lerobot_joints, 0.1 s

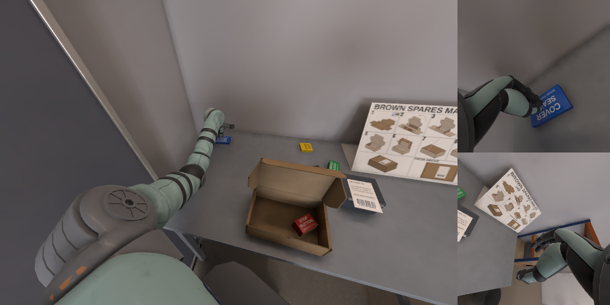R joints 123 68 -92 113 113 -116 109, 498 -222 374, 2 -37 -93, 98 -18 9, 51, tips 13 8 105, 17 71 105, 3 71 105. L joints 42 27 28 62 20 -84 40, 594 533 47, 0 0 -100, -76 -65 0, 0, tips 12 -36 104, 18 -43 106, 3 -43 105. Torso joints 266. Base. Head 39 40. Camera 113 54 576, 53 48 -70, 62 -78 -6
{"right_j1.pos": 122.8, "right_j2.pos": 68.1, "right_j3.pos": -91.5, "right_j4.pos": 113.1, "right_j5.pos": 113.0, "right_j6.pos": -115.5, "right_j7.pos": 108.9, "right_grip.pos": 63, "right_thumb_x.pos": 12.7, "right_thumb_y.pos": 7.8, "right_thumb_z.pos": 104.6, "right_index_x.pos": 17.5, "right_index_y.pos": 71.1, "right_index_z.pos": 105.5, "right_middle_x.pos": 3.3, "right_middle_y.pos": 71.2, "right_middle_z.pos": 104.7, "left_j1.pos": 42.4, "left_j2.pos": 26.8, "left_j3.pos": 28.1, "left_j4.pos": 62.0, "left_j5.pos": 20.2, "left_j6.pos": -83.7, "left_j7.pos": 40.4, "left_grip.pos": 0, "left_thumb_x.pos": 12.1, "left_thumb_y.pos": -35.8, "left_thumb_z.pos": 104.2, "left_index_x.pos": 18.4, "left_index_y.pos": -42.7, "left_index_z.pos": 105.6, "left_middle_x.pos": 3.3, "left_middle_y.pos": -42.7, "left_middle_z.pos": 104.7, "t1.pos": 265.8, "forward.pos": 0.0, "left.pos": 0.0, "turn_left.pos": 0.0, "pan.pos": 38.5, "tilt.pos": 39.9}

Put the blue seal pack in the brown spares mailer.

{"right_j1.pos": 122.8, "right_j2.pos": 68.1, "right_j3.pos": -91.5, "right_j4.pos": 113.1, "right_j5.pos": 113.0, "right_j6.pos": -115.5, "right_j7.pos": 108.9, "right_grip.pos": 63, "right_thumb_x.pos": 12.7, "right_thumb_y.pos": 7.9, "right_thumb_z.pos": 104.6, "right_index_x.pos": 17.4, "right_index_y.pos": 71.1, "right_index_z.pos": 105.5, "right_middle_x.pos": 3.3, "right_middle_y.pos": 70.5, "right_middle_z.pos": 104.8, "left_j1.pos": 42.5, "left_j2.pos": 27.4, "left_j3.pos": 27.9, "left_j4.pos": 61.3, "left_j5.pos": 21.6, "left_j6.pos": -82.8, "left_j7.pos": 38.1, "left_grip.pos": 0, "left_thumb_x.pos": 13.1, "left_thumb_y.pos": -37.7, "left_thumb_z.pos": 103.2, "left_index_x.pos": 18.4, "left_index_y.pos": -40.7, "left_index_z.pos": 104.6, "left_middle_x.pos": 3.3, "left_middle_y.pos": -43.7, "left_middle_z.pos": 104.7, "t1.pos": 265.7, "forward.pos": 0.0, "left.pos": 0.0, "turn_left.pos": 0.0, "pan.pos": 38.5, "tilt.pos": 39.9}
